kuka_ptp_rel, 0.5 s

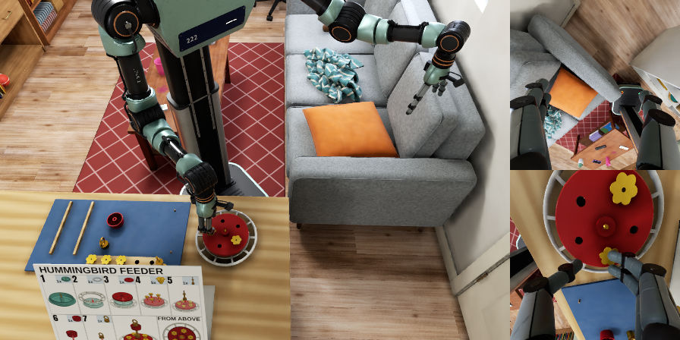R joints 0 5 98 4 -97 49, 434 -278 82, 1 -1 -100, 66 -75 1, 36, tips 0 -27 145, 12 26 146, -12 27 146. L joints 45 30 57 22 -105 74, 600 488 272, 0 0 -100, 0 -100 0, 126, tips 0 75 145, 12 -74 147, -12 -74 147. Torso joints 932. Base. Camera 981 -487 1111, -48 35 -80, 61 79 -3

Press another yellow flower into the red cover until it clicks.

R: PTP_REL {A1 -6.83, A2 23.08, A3 2.92, A4 22.93, A5 5.17, A6 -1.67}
R: GRIP(38.1)
R: SET_middle({middle_x 0.0, middle_y -0.7, middle_z 0.7})
L: PTP_REL {A1 0.12, A2 0.09, A3 -0.51, A4 0.05, A5 0.31, A6 -0.25}
